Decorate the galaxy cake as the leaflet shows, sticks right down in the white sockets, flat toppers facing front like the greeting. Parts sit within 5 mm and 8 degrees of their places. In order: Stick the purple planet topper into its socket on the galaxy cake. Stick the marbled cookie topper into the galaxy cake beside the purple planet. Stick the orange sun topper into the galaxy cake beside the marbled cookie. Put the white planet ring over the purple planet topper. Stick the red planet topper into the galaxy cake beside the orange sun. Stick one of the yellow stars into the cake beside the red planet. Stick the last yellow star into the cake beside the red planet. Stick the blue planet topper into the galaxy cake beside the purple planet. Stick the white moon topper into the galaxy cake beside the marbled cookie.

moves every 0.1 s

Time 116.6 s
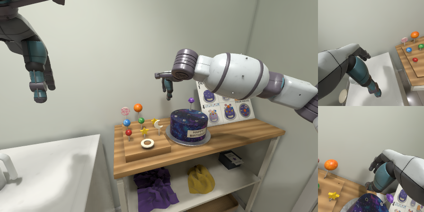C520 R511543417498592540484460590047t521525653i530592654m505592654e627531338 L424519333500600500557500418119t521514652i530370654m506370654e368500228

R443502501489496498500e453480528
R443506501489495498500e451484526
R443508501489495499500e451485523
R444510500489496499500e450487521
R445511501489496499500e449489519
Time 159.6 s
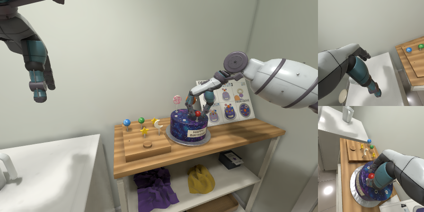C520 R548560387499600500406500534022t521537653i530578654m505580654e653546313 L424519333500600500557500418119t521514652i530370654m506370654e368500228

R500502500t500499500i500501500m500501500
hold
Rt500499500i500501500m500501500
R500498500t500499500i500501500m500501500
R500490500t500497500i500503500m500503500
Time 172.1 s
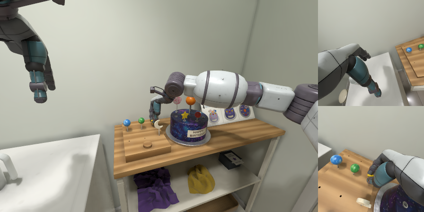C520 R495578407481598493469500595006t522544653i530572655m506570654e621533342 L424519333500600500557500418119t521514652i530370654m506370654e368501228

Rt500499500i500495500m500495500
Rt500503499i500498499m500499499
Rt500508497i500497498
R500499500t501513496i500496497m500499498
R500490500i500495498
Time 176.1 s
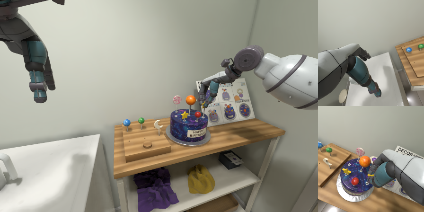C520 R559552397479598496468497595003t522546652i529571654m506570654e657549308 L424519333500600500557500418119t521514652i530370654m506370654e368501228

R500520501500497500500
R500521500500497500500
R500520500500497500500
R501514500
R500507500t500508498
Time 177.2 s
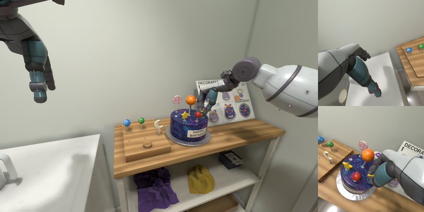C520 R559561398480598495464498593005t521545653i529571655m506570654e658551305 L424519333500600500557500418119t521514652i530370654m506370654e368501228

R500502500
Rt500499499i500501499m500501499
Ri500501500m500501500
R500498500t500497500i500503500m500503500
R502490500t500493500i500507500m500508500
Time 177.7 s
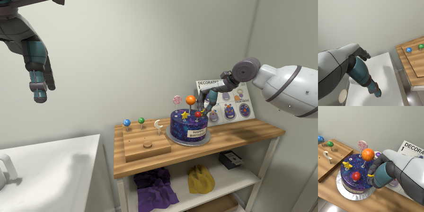C520 R559561398480598495464498593010t521543652i529574654m506573654e658551305 L424519333500600500557500418119t521514652i530370654m506370654e368501228

R503479501t500489500i500511500m500511500
R503465501501502500500t500488501i500513501m500512501
R501455500501505499500t500488501i500513501m500512501
R498447499501507499500t500488500i500512500m500512500
R492446499501508499500t500489500i500510500m500511500
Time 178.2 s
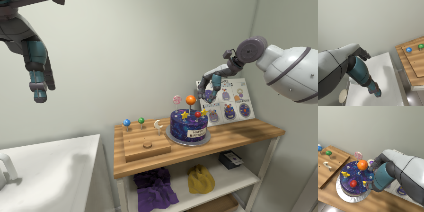C520 R559541398480598497470496595045t521526653i529592655m506591654e655547310 L424519333500600500557500418119t521514652i530370654m506370654e368501228

R477457498502509499500i501506500
R461473497502510498500
R449495497502509498500
R445511497502508498500e476482527
R444521497502507499500
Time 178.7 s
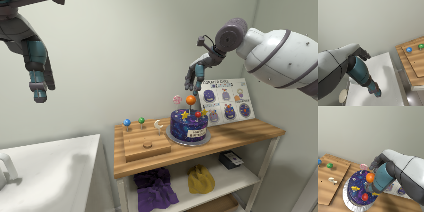C520 R539534397483598504485494599055t521520653i530596655m506596655e645535322 L424519333500600500557500418119t521514652i530370654m506370654e368501228

R444523497501507499500
R445521498501507499500
R445521497502507499500
R445522497502507499500
R445522496502507499500e458485529
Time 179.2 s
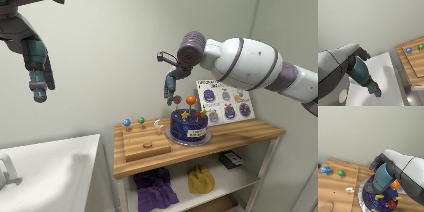C520 R511545396486599508498492600056t521520653i530596655m506596655e629527336 L424518333500600500557500418119t521514652i530370654m506370654e368501228

R446522497501507499500e455487529
R445522497502507499500e452487528
R445521497502507499500e449486526
R445521496502507499500e445489525
R445521497501507499500e443491523
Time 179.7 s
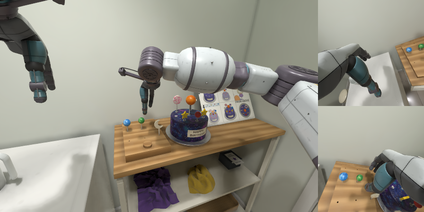C520 R484556395489599512510489599056t521520653i530596655m506596655e604520349 L424519333500600500557500418119t521514652i530370654m506370654e368501228

R446521497501507499500e441491520
R448520497502507499500e442494517
R453519497502506500500
R466516499502505500500
R480513500501503500500
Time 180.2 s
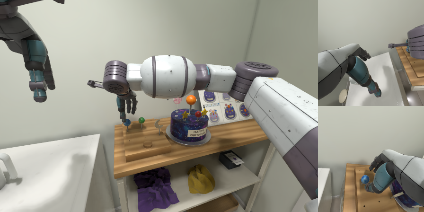C520 R462565394492598516520486597056t521520653i530596655m506596655e578517357 L424519333500600500557500418119t521514652i530370654m506370654e368501228

R492507500
R498502500
hold
R501500500500500500500
hold
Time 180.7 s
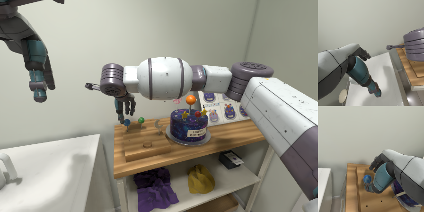C520 R461566394492598516521486597056t521520653i530596655m506596655e574518357 L424518333500600500557500418119t521514652i530370654m506370654e368501228

R500503501t501505500i500496500m500496500
R499508502t501503500i500498500m500499500
R499514503t501507499i499496499m500498499
R498519503t500502500i500498500m500498500
R498519503t500502500i500498500m500499500e497511503
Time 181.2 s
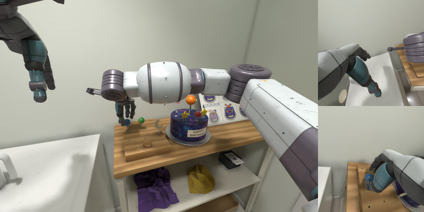C520 R460572395492598516521486597047t522526653i530592654m506593654e574519358 L424519333500600500557500418119t521514652i530370654m506370654e368501228

R498516502t500504500i500496500m500497500
R499509502t500499500i500499500m500499500
hold
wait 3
Rt500501500i500499500m500499500
Rt500504500i500495500m500495500
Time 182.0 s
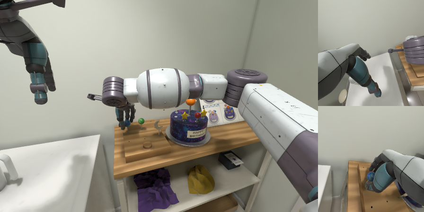C520 R460576396492598516521486597046t522525653i530591655m506592654e573523359 L424520333500600500557500418119t521514652i530370654m506370654e368501228

Rt500508500m500492500
Rt500504500i500495500m500495500
Rt500503500i500495500m500495500
Rt500503500m500496500
Ri500497500m500497500
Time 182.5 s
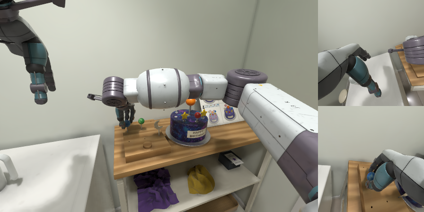C520 R460576396492598516521486597033t522530653i530583655m506584655e573523359 L424520333500600500557500418119t521514652i530370654m506370654e368501228

Rt500502500i500499500m500500499
Rt500506499i500497499m500499499
R500501500t500510497i500494498m500497498
R500499500m500497499
R500491500t500507499i500495499m500496500
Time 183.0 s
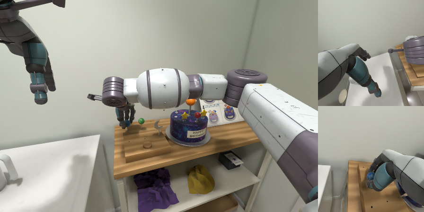C520 R460576396492598516521486597030t521532653i530582654m506584654e573523359 L424520333500600500557500418119t521514652i530370654m506370654e368501228

R500480500
R500468500500501500500
R502461500e498486497
R510456502500502500500
R521455504500503500500
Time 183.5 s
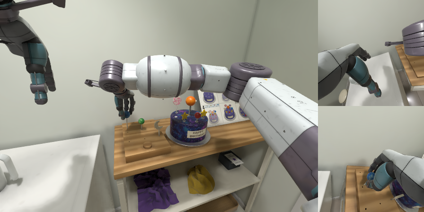C520 R461561396492598516522486596030t521532653i530582654m506583655e574517358 L424520333500600500557500418119t521514652i530370654m506370654e368501228

R534459507500503500500
R544465508500503500500e535492490
R549469508500503499500e539499490
R549469509500503499500
R548470509500503499500t501508498
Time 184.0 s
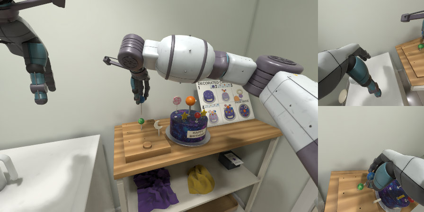C520 R482543400493598516527486595030t521532653i530582654m506583655e591513352 L424520333500600500557500418119t521514652i530370654m506370654e367501228

R548470509500503500500
R550471508500503500500e536502486
R551472509501503500500e535505486
R552475509501503499500e532505486
R552477510500503499500e532505485
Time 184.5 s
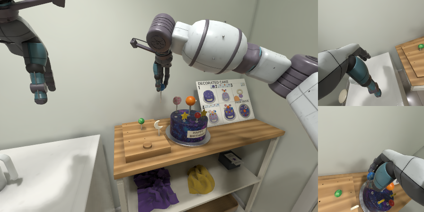C520 R507529404494598517532485594030t522532653i530582654m506583655e609514345 L424520333500600500557500418119t521514652i530370654m506370654e367501228

R552478509500503499500e531508485
R553479509500503500500
R554481509500503500500
R555483510500503499500
R555485510501503499500
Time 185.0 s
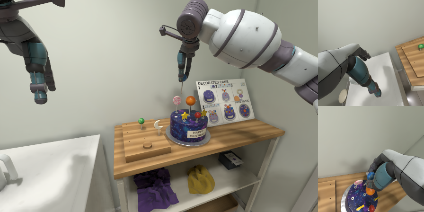C520 R534519408494598517536486592030t522532653i530582654m506583655e624518337 L424520333500600500557500418119t521514652i530370654m506370654e367501228

R555487510501503499500
R551496509500503500500
R545508507500503500500
R531522505500503499500t501509498i499495499m500496498
R518533503501503499500t501507498i499496499
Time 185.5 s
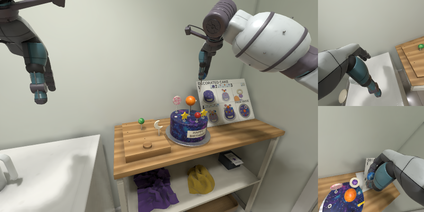C520 R557520412495598518541485590030t522532653i530582654m506583655e636526329 L424520333500600500557500418119t521514652i530370654m506370654e367501228

R506539502501503499500
R502541501500503500500t501507499m501497499
R500540500
R500539500500502500500
R500532500
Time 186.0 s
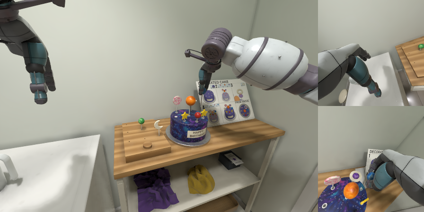C520 R559540413497598519544485588030t522532653i530582654m506583654e642533326 L424520333500600500557500418119t521514652i530370654m506370654e368501228

R500523500
R500512500t500508498
hold
hold
hold
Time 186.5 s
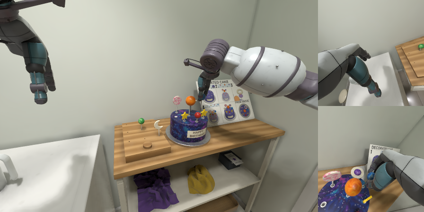C520 R559546413497598519545484588030t522532653i530582654m506583654e643535325 L424520333500600500557500418119t521514652i530370654m506370654e368501228

hold
R500503501499500500500
R500507501498500501500
R500510501
R500510501499500500500
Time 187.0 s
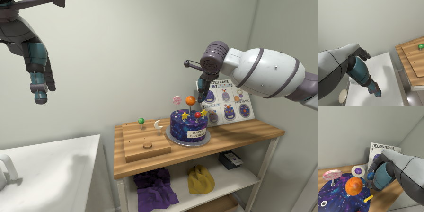C520 R559549413496598517545486588030t522532653i530582654m506583654e643535324 L424520333500600500557500418119t521514652i530370654m506370654e368501228

R500510500
R500512500
R500517500
R500520500t499507499
R500519500
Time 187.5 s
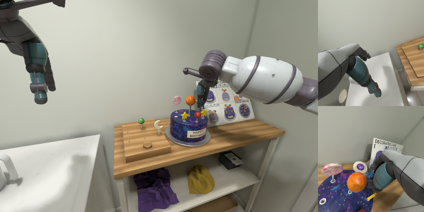C520 R559556413497599517545486588030t522532653i530582654m506583654e644537323 L424520333500600500557500418119t521514652i530370654m506370654e368501228

R500515500
R500509500
hold
hold
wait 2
R500501500t500504500i500498500m500498500
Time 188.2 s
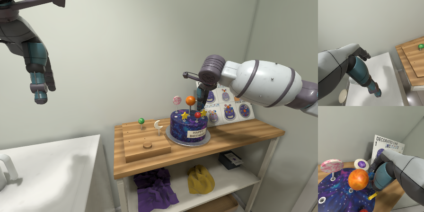C520 R559560413497599517545486588030t521531653i530582654m506583654e645538323 L424520333500600500557500418119t521514652i530370654m506370654e368501228

Rt501500500i500499500m500499500
R500502500t500499500i500501500m500501500
hold
Rt500499500i500502500m500502500
R500498500i500502500
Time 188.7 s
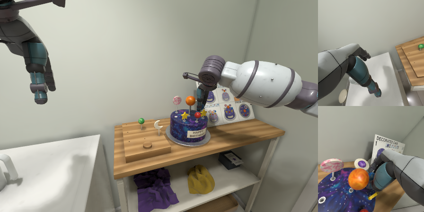C520 R559560413497599517545486588034t522530653i530583654m506584655e645538323 L424520333500600500557500418119t521514652i530370654m506370654e368501228

R500490498t500495500i500505500m500505500
R501481496t500494500i500508500m500507500
R502474492
R503473488500501500500
R504480485
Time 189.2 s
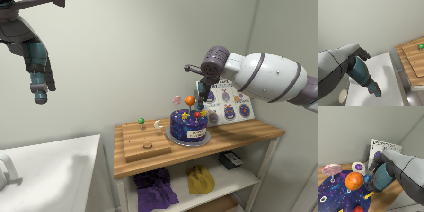C520 R560551410497598517545486588047t521524653i530591654m506592655e645537323 L424520333500600500557500418119t521514652i530370654m506370654e368501228

R505490485
R504497491
R502500497
hold
hold
